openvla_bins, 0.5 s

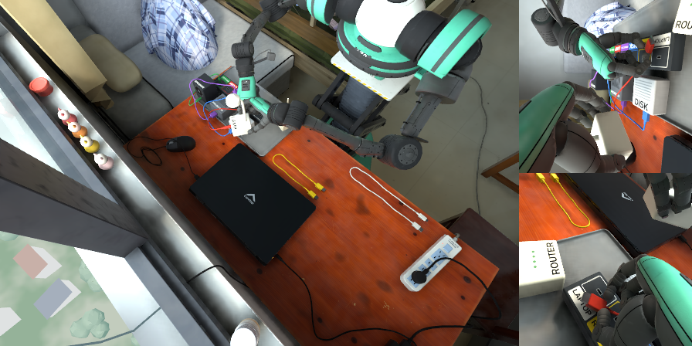R -4 -251 1031, 31 43 85, -18 90 -39, 4, tips 17 33 107, 19 59 108, 7 45 63, -10 43 56, -22 42 50. L -36 -171 879, -64 40 66, 20 91 -36, 55, tips 15 -13 124, 22 -83 125, 5 -84 125, -12 -80 122, -27 -78 109. Base. Camera 878, -3 -41 -91

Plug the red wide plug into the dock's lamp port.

128 130 132 127 129 127 0 128 128 128 128 128 128 128 128 128 128 128 128 128 128 128 128 128 128 128 128 128 106 129 128 128 128 128 128 128 128 128 128 128 128 128 128 128 128 128 128
